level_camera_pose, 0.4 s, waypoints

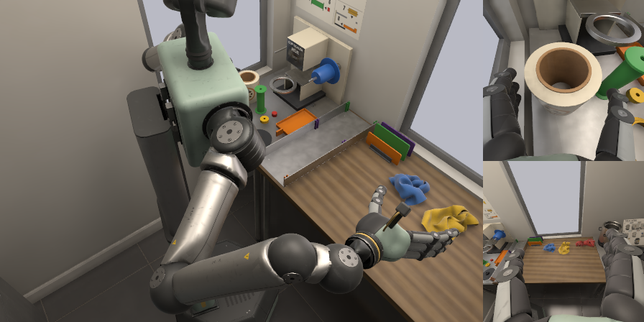R 303 644 414, 75 29 59, 62 3 -79, 126, tips 0 -75 145, 23 74 147, 0 74 147, -23 74 147. L -53 1207 1606, 78 56 29, 35 0 -94, 126, tips 0 81 142, 23 -79 144, 0 -79 144, -23 -79 144. Base. Camera 1317, -3 75 66, 100 4 0
R576661354575529559562503421126t500500500i500500500m500500500r500500500 L487802651578556529535500406126t500500500i500500500m500500500r500500500 B500500500

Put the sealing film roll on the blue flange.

R576661353 L494807654578556529535501406124t500490503i500511503m500510503r500511503
